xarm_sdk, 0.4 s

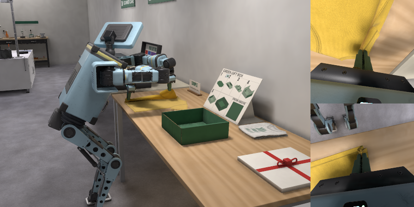R 266 63 842, -8 29 -95, -3 96 29, 4. L 575 20 894, 9 24 -97, -7 97 23, 3. Base. Camera -217 -2031 1404, 30 91 -27, 95 -32 -1
right.set_servo_cartesian([266.1, 63.1, 841.5, 162.9, -3.8, -176.8])
right.set_gripper_position(28)
left.set_servo_cartesian([574.5, 20.1, 893.8, 166.5, 5.9, -177.0])
left.set_gripper_position(23)
base.move(0.0, 0.0, 0.0)

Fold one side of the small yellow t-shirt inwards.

right.set_servo_cartesian([267.0, 56.4, 829.4, 159.1, -4.5, -176.6])
right.set_gripper_position(18)
left.set_servo_cartesian([576.0, -7.3, 849.4, 163.7, 7.5, -177.5])
left.set_gripper_position(14)
base.move(0.0, -0.2, 0.0)
